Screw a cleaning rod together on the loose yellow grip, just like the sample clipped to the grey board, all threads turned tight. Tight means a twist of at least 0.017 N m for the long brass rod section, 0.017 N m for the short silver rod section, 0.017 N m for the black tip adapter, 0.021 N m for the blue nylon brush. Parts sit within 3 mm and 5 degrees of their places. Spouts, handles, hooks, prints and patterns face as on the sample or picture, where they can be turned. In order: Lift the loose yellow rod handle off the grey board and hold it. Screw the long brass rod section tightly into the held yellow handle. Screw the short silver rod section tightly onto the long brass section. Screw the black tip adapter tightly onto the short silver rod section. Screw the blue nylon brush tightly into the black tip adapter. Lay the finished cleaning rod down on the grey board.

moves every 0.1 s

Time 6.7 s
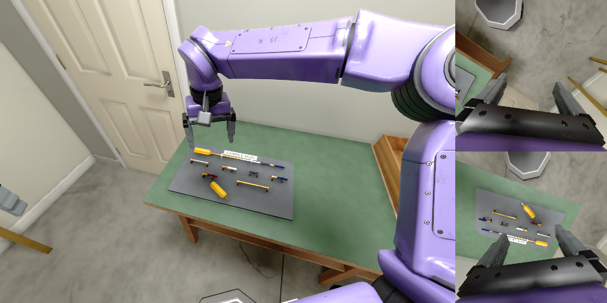C547 R489586339500600500402500479088e562521298 L379592290501600500403500477088e446508250 E488547

R502513500500519500460 L516500511501477491460
R503520500500529500478 L524500516500466486482
R504529500500540500500 L534499523498458479500
R504536500500549500500e498503503 L542498529496454474500e485502507
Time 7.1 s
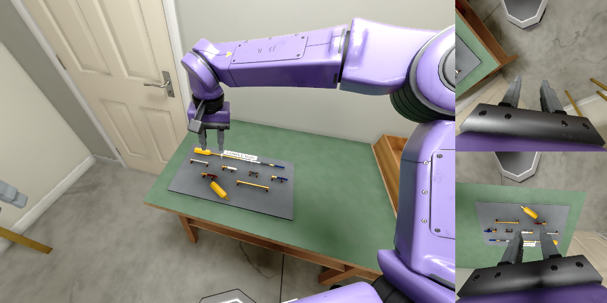C547 R490592339500600500400500509036e562522299 L386592295514599503417513446039e444508252 E488547

R505542500500555500500e496503503 L549498534493452469500e480502506
R505544500500558500500e494503503 L552497536489453466500e476502505
R505546500500560500500e493504504 L554496537485454464500e471503504
R505545500500560500500e491505505 L554495537481456463500e468504504
